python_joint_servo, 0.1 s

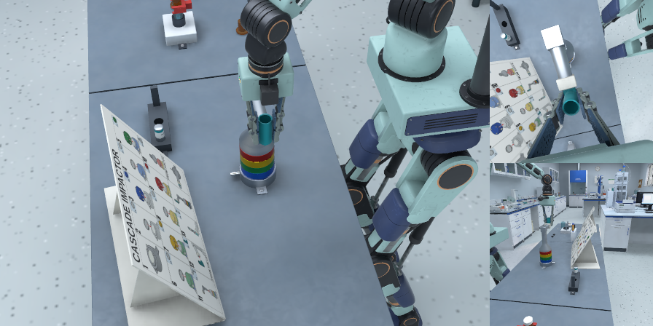R joints -40 14 -12 112 0 56 -61, 399 197 1064, 1 -5 -100, -100 0 -1, 27. Torso joints 401. Base. Camera 552 1170 2068, -7 -66 -74, -99 15 -3
arm.servo_j([-0.703, 0.239, -0.208, 1.954, 0.005, 0.969, -1.069])
arm.gripper.move(0.027)
torso.move(0.401)
base.move(0.000, 0.000, 0.000)

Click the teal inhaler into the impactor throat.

arm.servo_j([-0.707, 0.246, -0.205, 1.947, 0.003, 0.973, -1.059])
arm.gripper.move(0.000)
